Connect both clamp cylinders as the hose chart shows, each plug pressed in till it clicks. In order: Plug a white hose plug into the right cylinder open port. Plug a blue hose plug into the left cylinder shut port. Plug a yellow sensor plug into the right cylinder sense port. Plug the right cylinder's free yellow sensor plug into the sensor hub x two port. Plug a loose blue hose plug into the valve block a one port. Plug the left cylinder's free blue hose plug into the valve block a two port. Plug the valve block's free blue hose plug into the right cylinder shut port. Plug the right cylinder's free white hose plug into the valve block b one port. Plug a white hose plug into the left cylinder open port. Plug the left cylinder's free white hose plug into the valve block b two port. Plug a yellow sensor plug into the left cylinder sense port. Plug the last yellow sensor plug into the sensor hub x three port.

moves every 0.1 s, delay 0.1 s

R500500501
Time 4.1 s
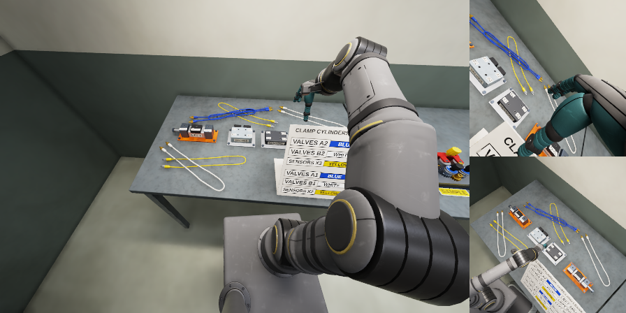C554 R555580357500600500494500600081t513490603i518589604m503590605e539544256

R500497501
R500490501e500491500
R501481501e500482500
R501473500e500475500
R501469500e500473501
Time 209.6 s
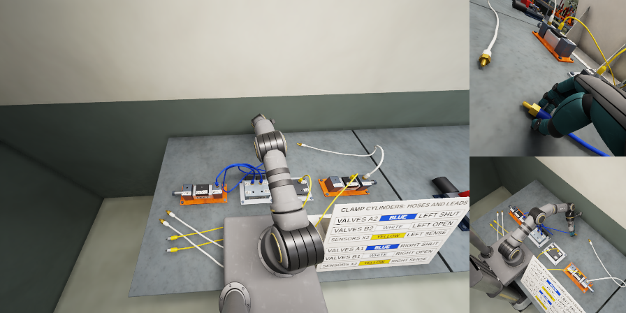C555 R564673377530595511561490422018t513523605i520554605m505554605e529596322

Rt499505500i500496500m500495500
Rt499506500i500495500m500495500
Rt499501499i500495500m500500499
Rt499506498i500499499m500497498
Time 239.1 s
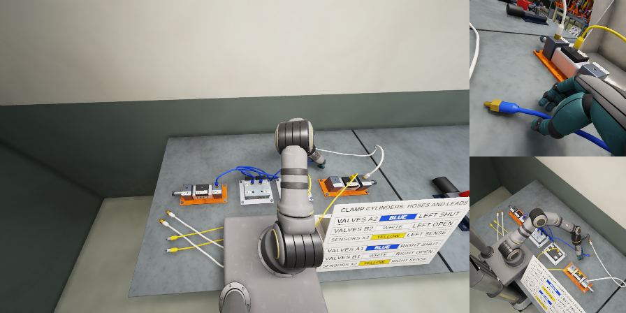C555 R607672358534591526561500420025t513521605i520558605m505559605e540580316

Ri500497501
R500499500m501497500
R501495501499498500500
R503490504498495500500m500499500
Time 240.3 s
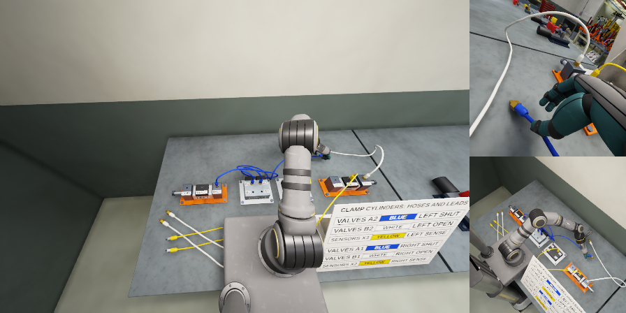C555 R611664365527594521580490441024t513521605i520557605m505558605e542578314

hold
hold
hold
hold
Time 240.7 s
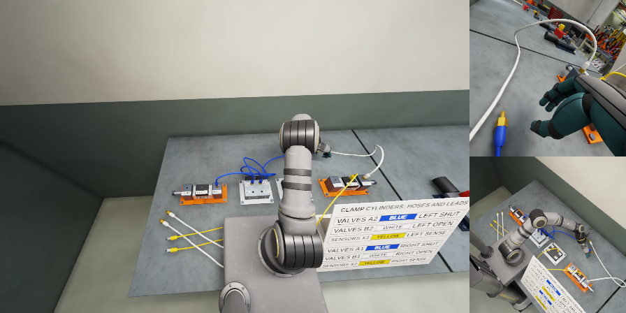C555 R611664366525595520584489447024t513521605i520557605m505558605e542578314

hold
hold
hold
hold
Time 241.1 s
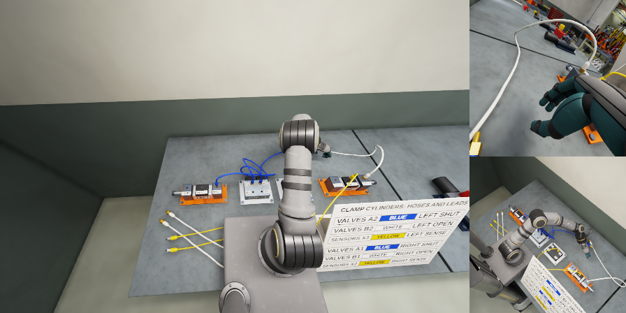C555 R611664366525595520584489447024t513521605i520557605m505558605e542578314

hold
hold
hold
hold
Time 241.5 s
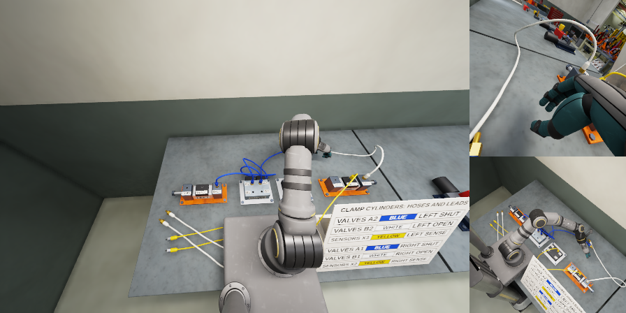C555 R611664366525595520584489447024t513521605i520557605m505558605e542578314

hold
hold
hold
hold
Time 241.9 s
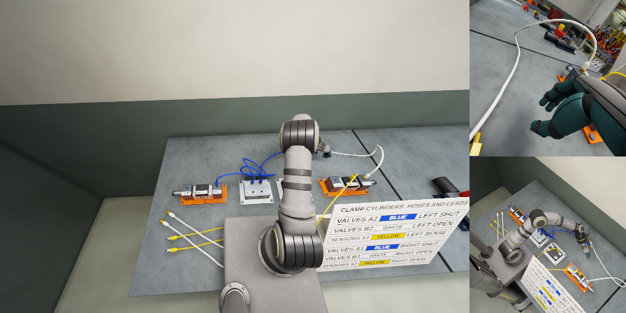C555 R611664366525595520584489447024t513521605i520557605m505558605e542578314

R492500506501503499500t500499500i500501500m500501500
R483500512501507498500
R470500521502512497500
R461501527503516496500
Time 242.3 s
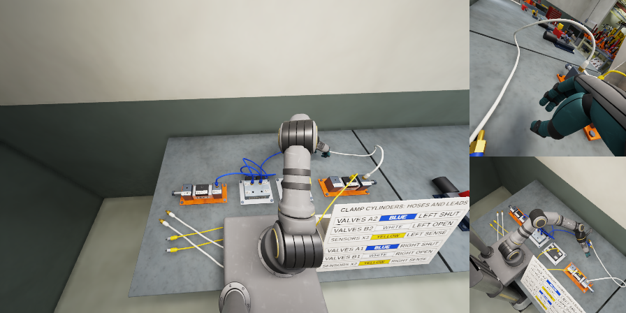C554 R608661373527594520582489445025t513520605i520558606m505558605e540576320

R455501531503518495500
R453501532503518495500
R458501528503516496500
R466501522502513497500
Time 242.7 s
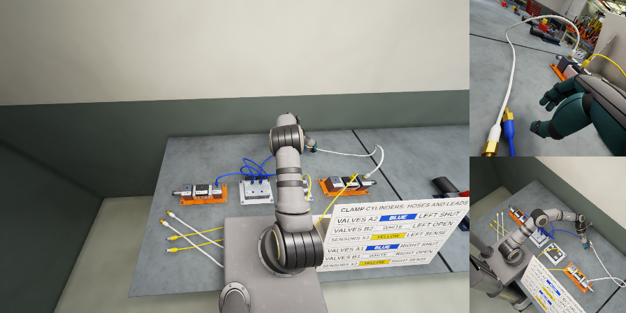C555 R596664377535592517570487429026t513520605i520558606m505559605e537588320

R479501514502509498500
hold
hold
R499500500500500500500
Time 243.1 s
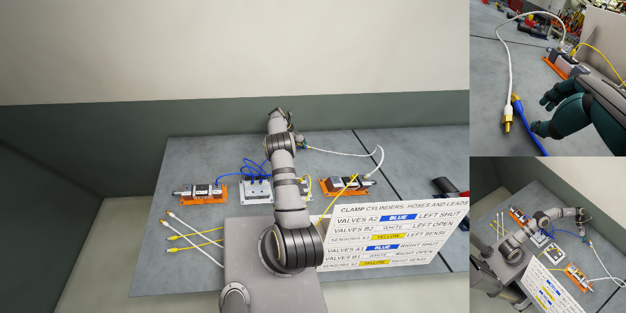C555 R588664383540591515560486421026t513520605i520558606m505559605e536598323

hold
hold
R505503501
R509508501
